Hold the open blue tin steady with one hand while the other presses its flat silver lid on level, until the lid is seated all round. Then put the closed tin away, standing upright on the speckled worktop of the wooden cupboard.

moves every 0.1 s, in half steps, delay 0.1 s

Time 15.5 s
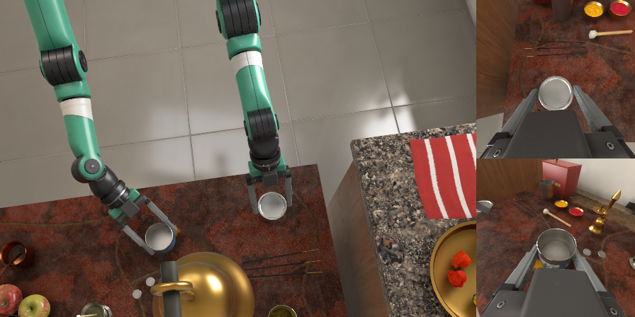C570 R445790301562555444433500426064e394730390 L511791322511585449402500479073e492718410

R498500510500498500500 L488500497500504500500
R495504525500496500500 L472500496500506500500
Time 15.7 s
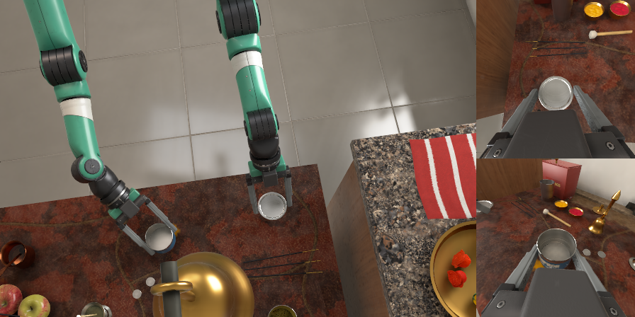C570 R445790301562555444433500426064e394731390 L510791322511585449402500479073e492718410

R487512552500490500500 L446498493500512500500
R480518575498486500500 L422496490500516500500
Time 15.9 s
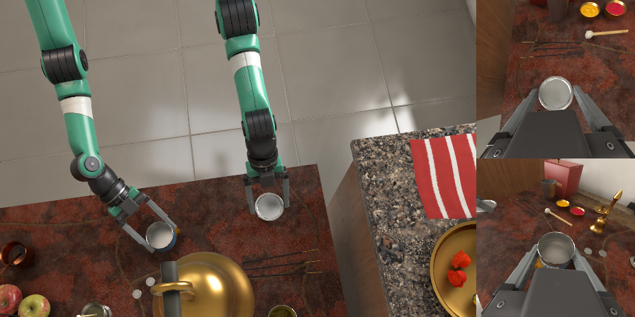C570 R444790304563555445434500425064e393732392 L508791322510585449402500481073e491718410

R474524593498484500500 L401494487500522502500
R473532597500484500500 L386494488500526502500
